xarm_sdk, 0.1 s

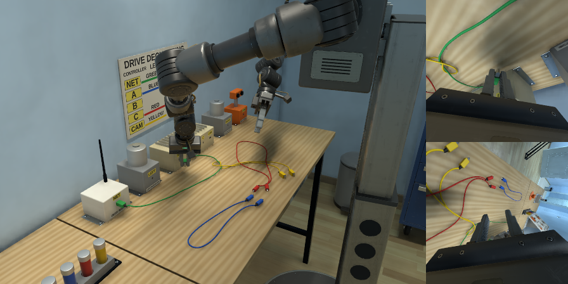R 295 -88 177, -2 72 -69, -31 65 69, 36. L 537 43 49, 18 -31 -93, 90 44 3, 12. Base. Camera 12 1101 681, 33 -84 -42, -93 -36 0
right.set_servo_cartesian([295.0, -87.8, 176.8, 135.0, 12.1, -166.6])
right.set_gripper_position(279)
left.set_servo_cartesian([536.7, 43.0, 49.2, 178.4, 20.7, 115.5])
left.set_gripper_position(93)
base.move(0.0, 0.0, 0.0)

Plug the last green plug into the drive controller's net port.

right.set_servo_cartesian([294.6, -87.3, 177.0, 135.0, 12.2, -166.6])
left.set_servo_cartesian([507.4, 51.6, 73.0, 171.5, 22.1, 99.7])
left.set_gripper_position(0)
